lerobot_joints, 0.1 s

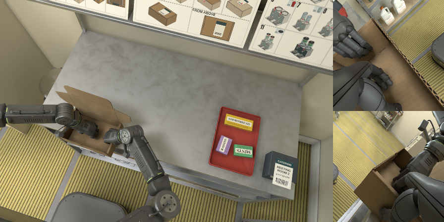R joints 50 42 -67 93 94 -61 -58, 467 -102 758, 0 5 -100, -7 100 5, 18, tips 13 27 103, 16 57 105, 3 57 104, -10 55 102, -23 54 92. L joints 74 26 -99 88 84 -56 -26, 475 35 742, -1 30 -96, -3 95 30, 35, tips 13 -15 105, 18 -63 106, 3 -64 105, -11 -64 102, -23 -65 91. Torso joints 651. Base. Camera 248 -393 1829, 38 9 -92, 28 -96 2
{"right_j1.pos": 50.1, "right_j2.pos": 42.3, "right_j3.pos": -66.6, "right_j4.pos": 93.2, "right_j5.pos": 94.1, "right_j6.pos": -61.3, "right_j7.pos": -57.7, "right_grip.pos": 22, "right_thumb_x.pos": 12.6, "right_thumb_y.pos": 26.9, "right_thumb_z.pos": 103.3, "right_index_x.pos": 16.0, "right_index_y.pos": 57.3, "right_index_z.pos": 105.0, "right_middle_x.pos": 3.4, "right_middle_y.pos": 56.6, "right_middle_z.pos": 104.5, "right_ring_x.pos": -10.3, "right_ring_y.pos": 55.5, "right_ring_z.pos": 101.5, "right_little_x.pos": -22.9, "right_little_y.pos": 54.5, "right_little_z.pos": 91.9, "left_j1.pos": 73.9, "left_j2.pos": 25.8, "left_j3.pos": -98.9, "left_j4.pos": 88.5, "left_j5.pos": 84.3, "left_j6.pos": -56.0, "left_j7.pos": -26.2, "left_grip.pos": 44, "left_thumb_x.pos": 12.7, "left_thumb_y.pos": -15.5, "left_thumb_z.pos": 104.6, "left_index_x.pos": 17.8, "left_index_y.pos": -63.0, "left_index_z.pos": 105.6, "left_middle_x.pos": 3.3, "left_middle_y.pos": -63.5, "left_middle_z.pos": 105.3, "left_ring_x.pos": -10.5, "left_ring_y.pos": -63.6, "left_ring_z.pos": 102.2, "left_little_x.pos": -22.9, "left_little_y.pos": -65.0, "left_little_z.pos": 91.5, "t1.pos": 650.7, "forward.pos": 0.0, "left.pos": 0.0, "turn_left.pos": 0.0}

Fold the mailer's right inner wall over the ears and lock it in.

{"right_j1.pos": 48.4, "right_j2.pos": 43.0, "right_j3.pos": -65.6, "right_j4.pos": 91.4, "right_j5.pos": 99.6, "right_j6.pos": -59.6, "right_j7.pos": -63.2, "right_grip.pos": 3, "right_thumb_x.pos": 14.6, "right_thumb_y.pos": 50.9, "right_thumb_z.pos": 93.3, "right_index_x.pos": 17.3, "right_index_y.pos": 37.5, "right_index_z.pos": 98.0, "right_middle_x.pos": 3.4, "right_middle_y.pos": 48.6, "right_middle_z.pos": 102.5, "right_ring_x.pos": -10.3, "right_ring_y.pos": 52.5, "right_ring_z.pos": 100.5, "right_little_x.pos": -22.6, "right_little_y.pos": 54.2, "right_little_z.pos": 91.9, "left_j1.pos": 73.4, "left_j2.pos": 25.3, "left_j3.pos": -99.6, "left_j4.pos": 87.6, "left_j5.pos": 83.5, "left_j6.pos": -55.9, "left_j7.pos": -26.1, "left_grip.pos": 57, "left_thumb_x.pos": 12.9, "left_thumb_y.pos": -15.5, "left_thumb_z.pos": 104.5, "left_index_x.pos": 18.3, "left_index_y.pos": -85.0, "left_index_z.pos": 104.2, "left_middle_x.pos": 3.3, "left_middle_y.pos": -63.6, "left_middle_z.pos": 105.3, "left_ring_x.pos": -10.3, "left_ring_y.pos": -62.8, "left_ring_z.pos": 102.1, "left_little_x.pos": -22.9, "left_little_y.pos": -65.0, "left_little_z.pos": 91.5, "t1.pos": 649.9, "forward.pos": 0.2, "left.pos": 0.0, "turn_left.pos": 0.0}
